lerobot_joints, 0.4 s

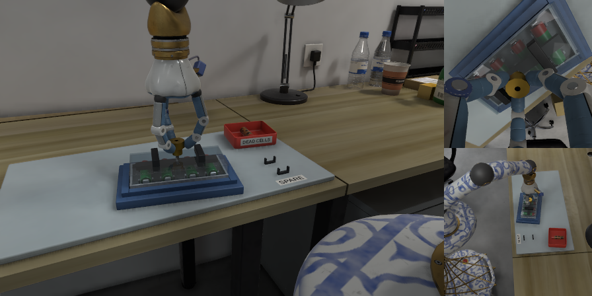R joints 30 45 46 97 -39 56 -143, 550 19 98, 0 -1 -100, -99 10 0, 23, tips 0 -20 146, 17 9 146, -17 10 146. Torso joints 521. Base. Camera 92 300 326, 69 -59 -41, -64 -76 1
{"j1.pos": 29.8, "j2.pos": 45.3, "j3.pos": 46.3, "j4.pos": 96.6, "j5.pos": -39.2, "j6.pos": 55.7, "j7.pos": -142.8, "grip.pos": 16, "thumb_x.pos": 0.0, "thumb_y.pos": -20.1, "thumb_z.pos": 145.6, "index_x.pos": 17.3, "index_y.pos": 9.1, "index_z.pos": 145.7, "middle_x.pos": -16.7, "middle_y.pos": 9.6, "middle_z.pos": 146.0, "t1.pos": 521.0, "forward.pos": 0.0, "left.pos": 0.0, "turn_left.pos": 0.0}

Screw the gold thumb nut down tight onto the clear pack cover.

{"j1.pos": 29.2, "j2.pos": 46.3, "j3.pos": 45.5, "j4.pos": 96.6, "j5.pos": -39.9, "j6.pos": 54.7, "j7.pos": -142.2, "grip.pos": 6, "thumb_x.pos": 0.0, "thumb_y.pos": -11.2, "thumb_z.pos": 141.7, "index_x.pos": 6.3, "index_y.pos": 2.1, "index_z.pos": 140.7, "middle_x.pos": -4.9, "middle_y.pos": 3.4, "middle_z.pos": 140.1, "t1.pos": 521.0, "forward.pos": 0.1, "left.pos": 0.0, "turn_left.pos": 0.0}
